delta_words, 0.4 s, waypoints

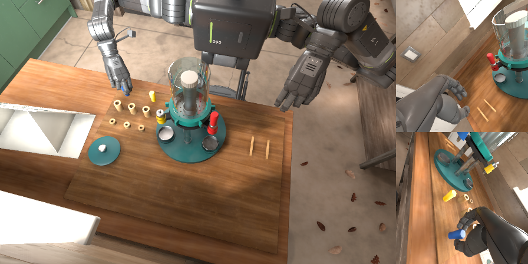R -293 700 555, -16 98 -10, 55 0 -84, 24, tips 15 27 124, 24 66 126, 7 66 125, -10 40 66, -22 39 59. L 240 474 338, 0 100 0, 49 0 87, 20, tips 15 -29 124, 24 -64 125, 6 -64 126, -10 -41 66, -21 -39 60. Base. Camera 755, 1 89 45, 100 -1 0

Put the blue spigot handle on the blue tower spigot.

R down 1 tipaway 0 close 21t500501500i500492500m500496500r500500500l500500500 L right 0 tipaway 0 open 1t500500501i500499500m500499500r500500499l500500500
